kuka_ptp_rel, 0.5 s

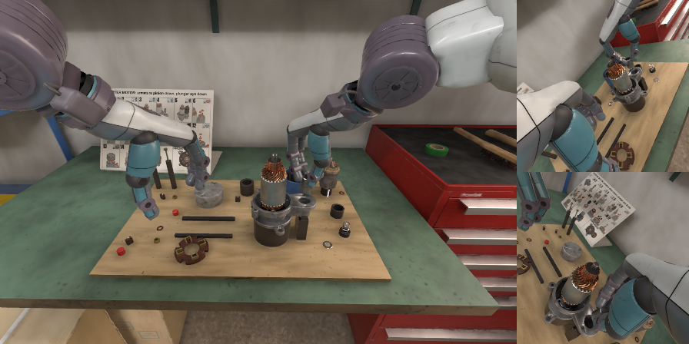R joints -5 137 47 123 90 -41 48, 664 -87 183, 1 -1 -100, 86 50 0, 13, tips 21 40 153, 30 70 154, 6 76 154. L joints 125 63 -65 135 83 -80 42, 567 149 206, 0 0 -100, -85 52 0, 74, tips 21 -11 153, 30 -105 155, 5 -105 154. Torso joints 323. Base. Camera 256 3 436, 86 2 -52, 2 -100 0

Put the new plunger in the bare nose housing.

R: PTP_REL {A1 -3.03, A2 -1.21, A3 2.15, A4 0.46, A5 -2.96, A6 -1.23, A7 1.59}
R: GRIP(0.2)
L: PTP_REL {A1 -0.12, A2 0.13, A3 -0.03, A4 0.03, A5 -0.04, A6 0.13, A7 -0.08}
L: GRIP(73.6)
